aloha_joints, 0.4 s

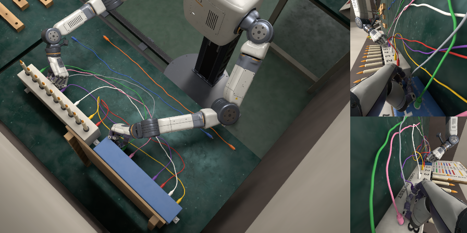R joints 46 36 -28 55 91 -61 -128, 728 -331 48, 75 3 -66, -10 99 -6, 1, tips 21 36 106, 19 58 108, 6 45 63, -10 42 56, -22 42 51. L joints 52 18 -50 68 63 -47 -86, 727 55 48, 72 1 -69, 10 99 12, 1, tips 21 -35 106, 18 -57 108, 6 -46 63, -10 -43 56, -22 -42 50. Torso joints 635. Base. Camera 933 434 1490, -31 -18 -93, -68 73 9
[0.901, 0.320, -0.864, 1.180, 1.095, -0.822, -1.504, 0.01, 0.021, -0.035, 0.106, 0.018, -0.057, 0.108, 0.006, -0.046, 0.063, -0.010, -0.043, 0.056, -0.022, -0.042, 0.050, 0.806, 0.623, -0.483, 0.952, 1.595, -1.056, -2.239, 0.01, 0.021, 0.036, 0.106, 0.019, 0.058, 0.108, 0.006, 0.045, 0.063, -0.010, 0.042, 0.056, -0.022, 0.042, 0.051, 0.635, 0.000, 0.000, 0.000]

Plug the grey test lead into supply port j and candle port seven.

[0.913, 0.303, -0.861, 1.133, 1.112, -0.814, -1.538, 0.00, 0.019, -0.053, 0.095, 0.022, -0.041, 0.097, 0.006, -0.045, 0.063, -0.011, -0.042, 0.056, -0.022, -0.042, 0.050, 0.848, 0.590, -0.489, 0.869, 1.593, -1.064, -2.279, 0.00, 0.019, 0.053, 0.096, 0.022, 0.041, 0.098, 0.006, 0.045, 0.063, -0.011, 0.042, 0.056, -0.022, 0.042, 0.051, 0.635, 0.000, 0.000, 0.000]
